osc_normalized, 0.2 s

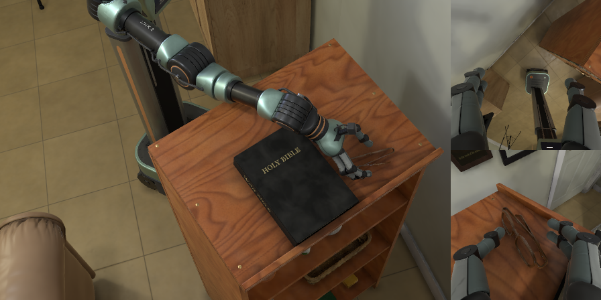R 861 -304 1105, 72 24 -65, 24 -97 -8, 70, tips 0 -44 146, 12 43 146, -12 43 146. L 660 237 1306, 0 0 -100, 0 -100 0, 126, tips 0 75 145, 12 -74 147, -12 -74 147. Camera 1000 -1009 2176, -35 44 -82, 87 49 -11

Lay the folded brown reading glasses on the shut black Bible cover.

[0.013, 0.029, -0.076, 0.000, 0.000, 0.000, -0.13, 0.000, 0.000, 0.000, 0.000, 0.000, 0.000, 0.000, 0.000, 0.000, 0.000, 0.000, 0.000, 0.000, 0.000, 0.000, -1.00, 0.000, 0.000, 0.000, 0.000, 0.000, 0.000, 0.000, 0.000, 0.000]
